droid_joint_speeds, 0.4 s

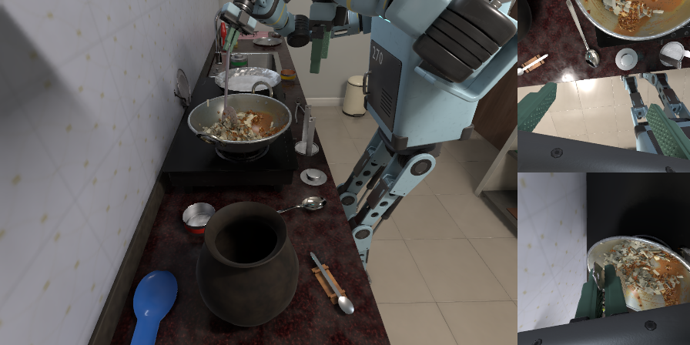R joints 83 15 -42 80 -117 90 -68, 602 -55 1189, 39 48 -79, -78 -29 -55, 5. L joints 123 54 -82 113 -66 109 -136, 361 256 1241, 0 1 -100, -35 -93 -1, 108. Torso joints 510. Base. Camera 520 945 1453, -1 -78 -62, -100 2 -1

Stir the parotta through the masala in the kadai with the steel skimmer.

[0.35, -0.32, -0.27, -0.24, -0.18, -0.05, -0.24, 1.00, 0.00, 0.00, 0.00, 0.00, 0.00, 0.00, 0.00, 0.02, 0.000, 0.000, 0.000, 0.000]
